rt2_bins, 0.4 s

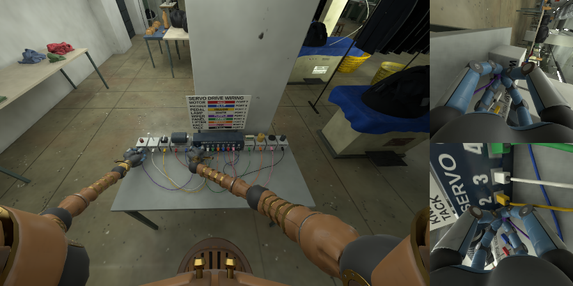R 811 140 51, 85 7 -52, -39 74 -54, 5, tips 0 -10 174, 15 -5 176, -5 15 175, -10 1 173. L 802 581 50, 91 -3 -42, 29 76 59, 6, tips 0 11 172, 16 6 175, -4 -15 175, -11 0 172. Base. Head 0 50. Camera 110 4 972, 64 0 -77, 0 -100 0

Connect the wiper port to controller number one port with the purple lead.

0 130 128 128 127 133 127 255 128 128 128 128 128 128 128 128 128 128 128 128 130 129 128 127 133 129 255 128 128 128 128 130 128 128 128 128 128 126 129 128 128 128 128 128
